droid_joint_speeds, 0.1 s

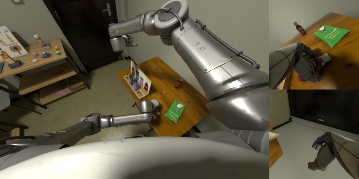R joints 100 13 -108 54 -138 69 -147, 839 -51 363, 43 -81 -40, 88 47 0, 56, tips 13 14 134, 25 87 135, 7 87 136, -11 88 132. L joints 27 6 -80 93 5 -59 41, 394 -190 22, -2 -2 -100, -61 80 0, 69, tips 12 -8 134, 25 -94 136, 6 -94 135, -11 -95 131. Torso joints 823. Base. Camera 126 -5 768, 54 -4 -84, -7 -100 0

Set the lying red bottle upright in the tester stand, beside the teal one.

[0.00, 0.00, 0.00, 0.00, 0.00, 0.00, 0.00, 0.45, 0.000, 0.000, 0.000, 0.000, 0.000, 0.000, 0.000, 0.000, 0.000, 0.000, 0.000, 0.000, 0.00, 0.00, 0.00, 0.00, 0.00, 0.00, 0.00, 0.35, 0.008, -0.022, 0.002, 0.000, 0.014, 0.000, -0.001, 0.031, 0.000, 0.000, 0.028, 0.000, 0.000, 0.000, 0.000, 0.00]
